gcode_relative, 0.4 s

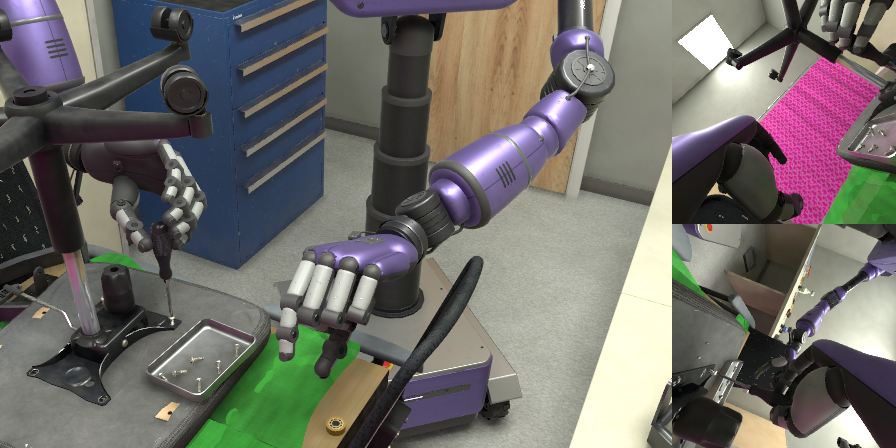R 530 -662 917, 96 1 -26, 0 100 6, 26, tips 25 55 218, 37 107 219, 7 108 219, -21 102 213, -48 106 191. L 811 -475 846, 55 -51 -66, -27 64 -72, 45, tips 27 -33 218, 27 -131 220, 11 -76 130, -17 -70 116, -37 -68 104. Camera 1647 -705 1605, -81 26 -52, 29 96 2

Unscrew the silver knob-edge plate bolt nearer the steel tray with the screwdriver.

T1 G91 G1 X-0.6 Y-2.2 Z6.4 A-0.6 B0.2 C9.1 S10.8
